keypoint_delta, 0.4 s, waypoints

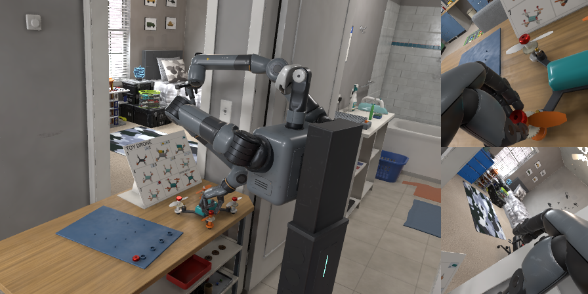R -108 358 1726, 11 90 41, -30 -37 88, 96, tips 17 -13 122, 29 106 123, 6 107 125, -18 107 121. L 24 741 1350, -1 100 2, 99 2 -16, 17, tips 17 -29 123, 25 -63 125, 6 -62 124, -14 -43 56. Base. Camera 828, 3 32 95, 100 -8 0

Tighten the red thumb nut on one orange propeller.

R500500500499500500499499500t500500500i500500500m500500500r500500500 L500500499481499492518500507t500493498i500506498m500502499r500501501 B500500500
